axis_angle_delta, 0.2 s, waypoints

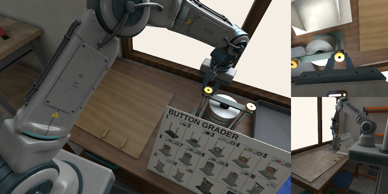R 563 -348 247, 0 0 -100, 22 98 0, 29. Base. Camera 59 -265 753, 59 21 -78, 35 -94 2

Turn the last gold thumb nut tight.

position: 0.0 0.0 0.1; rotation: -0.07 -0.08 0.99 0.3; gripper: 4.3
base: 0.0 0.0 0.0
